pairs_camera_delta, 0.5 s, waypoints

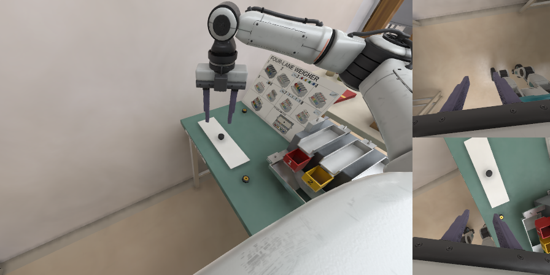R 40 -63 518, 1 69 72, 99 7 -7, 61. L -413 193 185, 0 69 72, 89 -34 32, 61. Base. Head -27 46. Camera 1358, 0 -69 -72

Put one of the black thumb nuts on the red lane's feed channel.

R: position x=+1 y=+0 z=+0 rotation rx=-0.1 ry=+0.0 rz=+0.0 | L: position x=+1 y=+0 z=+0 rotation rx=-0.1 ry=+0.0 rz=+0.0 | base forward=+78 left=+0 turn_left=-0.2
